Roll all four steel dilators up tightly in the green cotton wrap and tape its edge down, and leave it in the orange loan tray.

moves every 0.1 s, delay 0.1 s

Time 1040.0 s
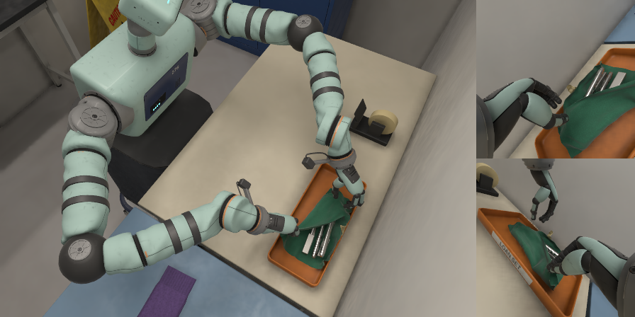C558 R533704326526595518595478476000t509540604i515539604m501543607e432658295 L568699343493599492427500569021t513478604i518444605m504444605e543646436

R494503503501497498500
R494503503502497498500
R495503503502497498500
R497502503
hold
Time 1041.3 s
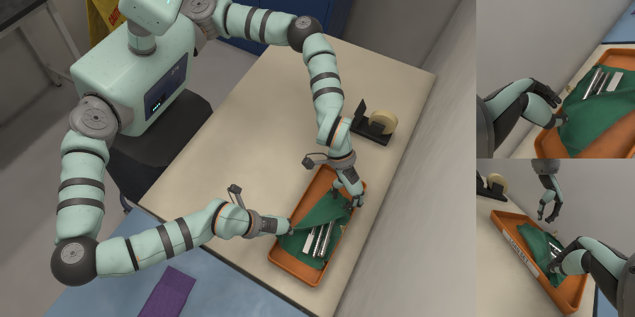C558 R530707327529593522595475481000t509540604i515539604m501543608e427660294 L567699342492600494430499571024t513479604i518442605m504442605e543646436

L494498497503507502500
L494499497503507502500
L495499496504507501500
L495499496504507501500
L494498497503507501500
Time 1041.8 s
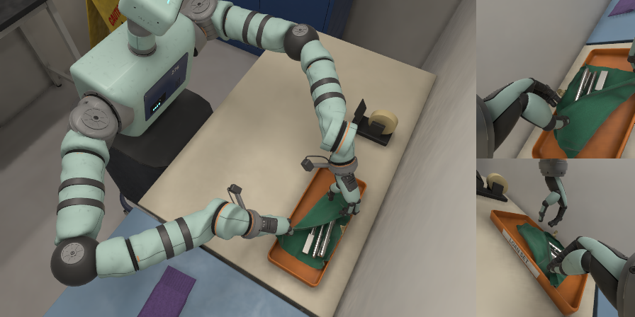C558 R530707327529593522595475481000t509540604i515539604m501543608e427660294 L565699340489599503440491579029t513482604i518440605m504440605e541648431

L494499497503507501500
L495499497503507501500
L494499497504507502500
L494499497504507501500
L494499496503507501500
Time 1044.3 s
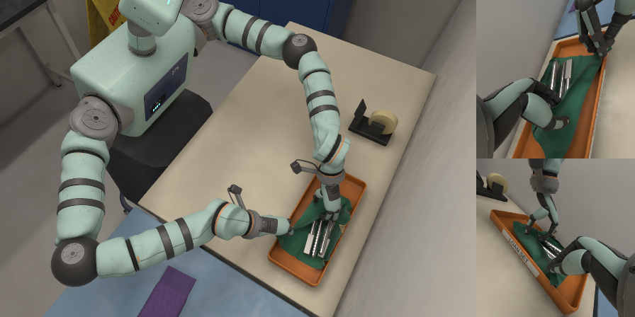C558 R530707327529593523595475481000t509540604i515539604m501543608e427660294 L556711344487598517460479589031t513482604i518440605m503436607e541654431

L498497517500497500500
L499497517500496500500
L499498517500495500500
L499498516500495501500
L499498515500495501500
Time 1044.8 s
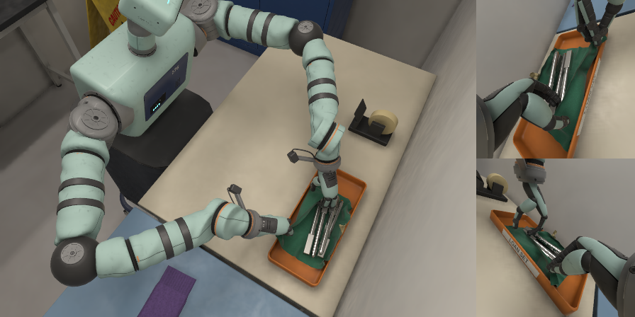C558 R530707327529593522595475481000t509540604i515539604m501543608e427660294 L555710352486598516454480586030t513482604i518440605m504439605e545651438

L498499513500495500500
L498499512500495500500
L498498511500495500500
L498498510500495500500
L498498510500495500500
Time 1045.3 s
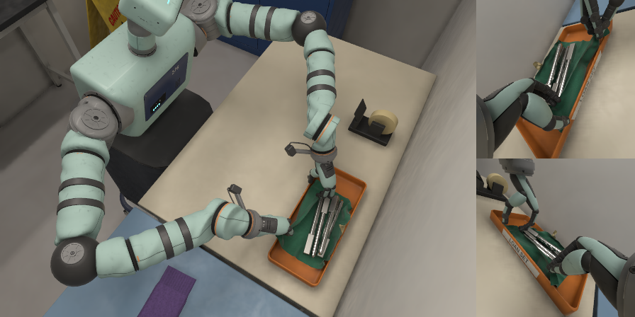C558 R530707327529593522595475481000t509540604i515539604m501543608e427660294 L555710358485598514446480581030t513482604i518440605m504439605e547648444

L498498509500495500500
L497498507501495500500
L496497506501495500500
L496497506500495500500
L496497506500496500500
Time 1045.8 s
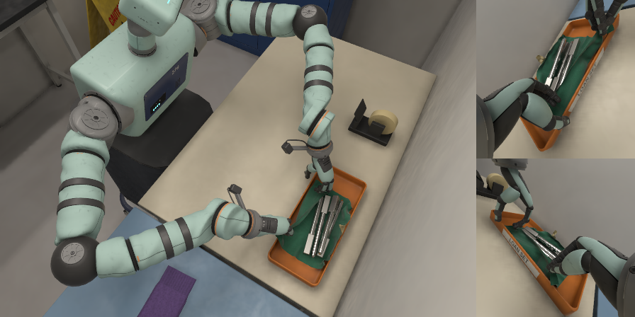C558 R530707327529593522595475481000t509540604i515539604m501543608e427660294 L553710361483598513438480576030t513482604i518440605m504439605e547646447

L496497505500496500500
L496498504500496500500
L497498504500496500500
hold
L499498502500499500500
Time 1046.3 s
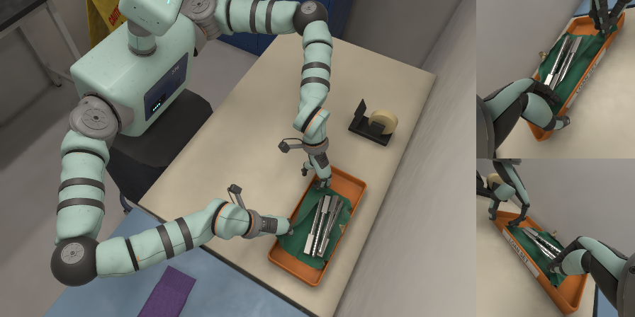C558 R530707327529593522595475481000t509540604i515539604m501543608e427660294 L552709363482598511432480571030t513482604i518440605m504439605e547643448

hold
L499498501
L499497501
L500488501499503500500
L502480502499506500500e500494504
L505482502497507500500e501496506
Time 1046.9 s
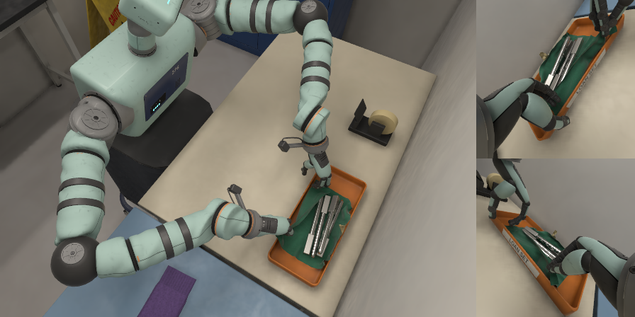C558 R530707327529593522595475481000t509540604i515539604m501543608e427660294 L552706363483598511434480573030t513482604i518440605m504439605e547641449

L507488501495508499500
L509493500493510498500
L509497500492511497500
L510498500491511497500
L510498500491510497500
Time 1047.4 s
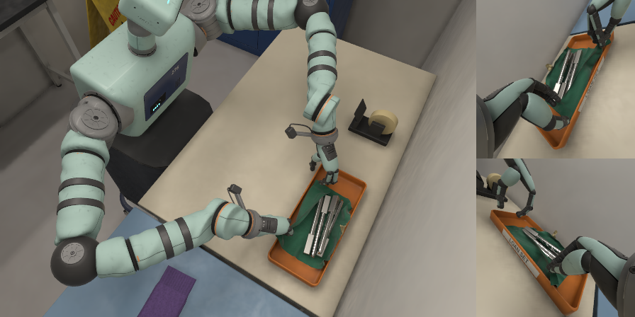C558 R530707327529593522595475481000t509540604i515539604m501543608e427660294 L556702363487599504446489584030t513482604i518440605m504439605e549643455

L511499500491510497500
L510499500491511497500
L510498500491511497500
L510498499491511498500
L510499499491511498500
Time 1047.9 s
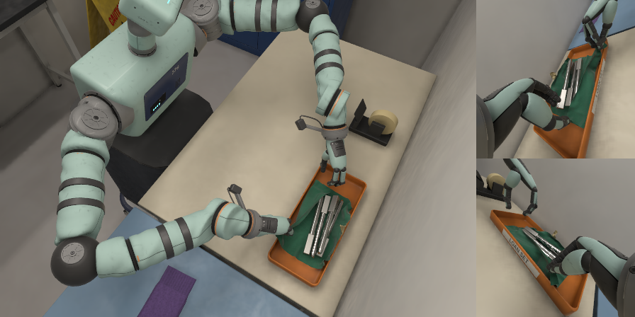C558 R530707327529593522595475481000t509540604i515539604m501543608e427660294 L562702362492599490464507593030t513482604i518440605m504439605e551651462

L510499500491510497500
L510499500491510497500
L510499500491511497500
L511499500491511497500
L511499499491511497500
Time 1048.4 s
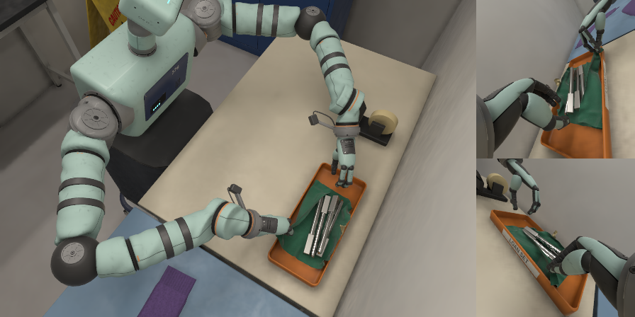C558 R530707327529593522595475481000t509540604i515539604m501543608e427660294 L569702361494596474487525596030t513482604i518440605m504439605e552663466

L510499499491511497500
L510499500491510497500
L510499500491510497500
L510499500492511497500
L508499499493510497500
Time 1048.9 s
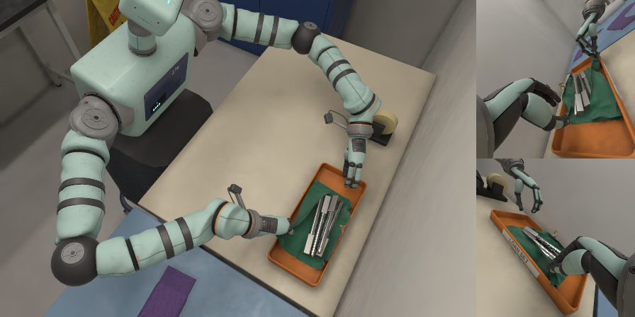C558 R530707327529593522595475481000t509540604i515539604m501543608e427660294 L575702360492592461506540592030t513482604i518440605m504439605e550673464

L506499499493507497500
L503499500496504498500
L500498501
hold
hold
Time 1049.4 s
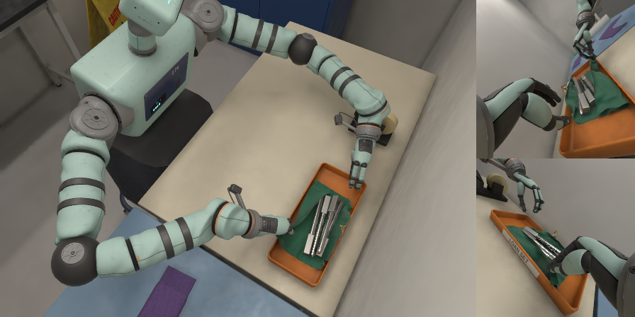C558 R530707327529593522595475481000t509540604i515539604m501543608e427660294 L578702359490588454518547586030t513482604i518440605m504439605e549678460

L497498500502495501500t500503500i500497500m500498500
L496498498504490502500t500509500i500491500m500492500
L494498497504488503500t500514500i500486500m500487500
L494499497505487503500t500517500i500483500m500483500
L494498497505487503500t500515500i500485500m500485500e504480502
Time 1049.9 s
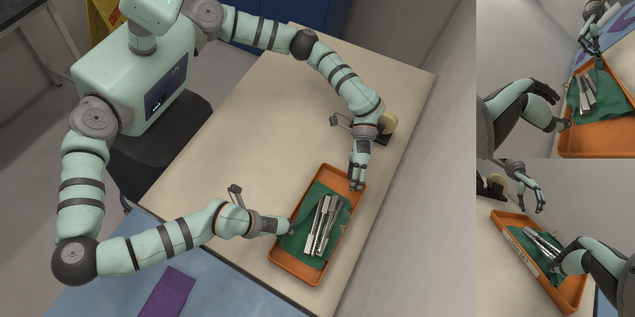C558 R530707327529593522595475481000t509540604i515539604m501543608e427660294 L577702358494590458503543590049t512491605i518430605m504430606e550674463

L494498497505487503500
L494498497505487503500
L494498497505487503500
L493498497506487503500
L493499497506487503500
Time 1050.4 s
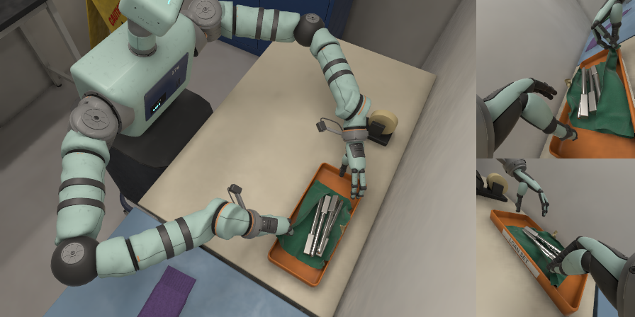C558 R530707327529593522595475481000t509540604i515539604m501543608e427660294 L574702356498594466478533592074t512504604i518417605m504418606e552660462

L494499497505486503500
L494498497505486503500
L494498497505487503500
L494499497505487503500
L494498497505486503500
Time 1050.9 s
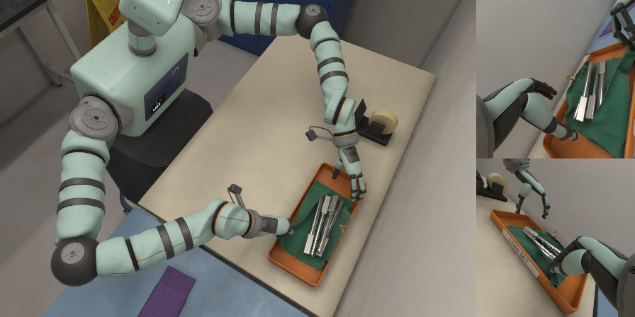C558 R530707327529593522595475481000t509540604i515539604m501543608e427660294 L572703354500597474456523587074t512504604i518417605m504417606e551653458

L494498497505486503500
L494498497505487503500e495491482
L494498497505487503500
L494498497505486503500
L494499497506486503500
